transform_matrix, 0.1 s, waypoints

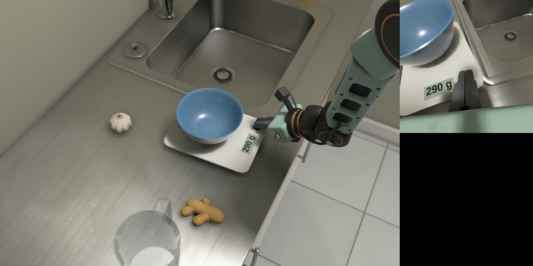R 655 200 25, 65 50 -58, 61 -79 0, 0. Camera 39 526 875, 58 -18 -79, -29 -96 0
matrix: 0.456 0.611 0.647 0.655 0.353 -0.791 0.499 0.200 0.817 0.001 -0.577 0.025; gripper: 0.000

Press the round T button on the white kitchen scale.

matrix: 0.457 0.610 0.647 0.655 0.352 -0.793 0.498 0.200 0.817 0.000 -0.577 0.018
